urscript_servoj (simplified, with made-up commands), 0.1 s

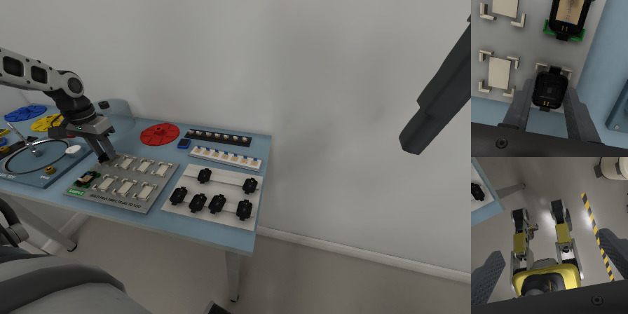R joints 139 34 -88 112 -41 100 -97, 267 -97 334, 0 0 -100, 0 -100 0, 110. L joints -17 120 -25 87 130 -53 172, 330 576 41, 0 0 -100, -20 98 0, 34. Torso joints 328. Base. Head 25 42. Camera 116 35 407, 67 31 -67, 42 -91 0
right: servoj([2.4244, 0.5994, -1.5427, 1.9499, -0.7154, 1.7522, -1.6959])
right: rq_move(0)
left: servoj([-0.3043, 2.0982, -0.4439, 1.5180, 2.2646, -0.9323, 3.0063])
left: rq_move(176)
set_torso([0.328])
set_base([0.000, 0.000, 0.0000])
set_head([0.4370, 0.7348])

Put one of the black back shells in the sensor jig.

left: servoj([-0.3137, 2.0916, -0.4377, 1.5145, 2.2605, -0.9295, 3.0069])
left: rq_move(187)
set_base([0.000, 0.000, 0.0001])
